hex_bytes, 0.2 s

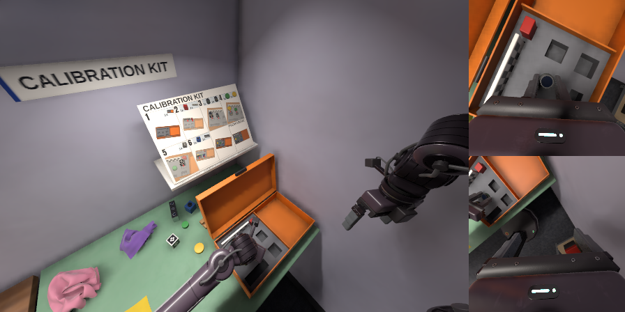R 368 417 222, 0 100 0, 99 0 15, 110. L 72 691 264, 22 90 38, 87 0 -50, 31. Base. Head -9 39. Camera 740, 0 63 78, 100 0 0

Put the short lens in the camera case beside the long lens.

8008008008008008000007FD7FE8058008008009EE800800800800800
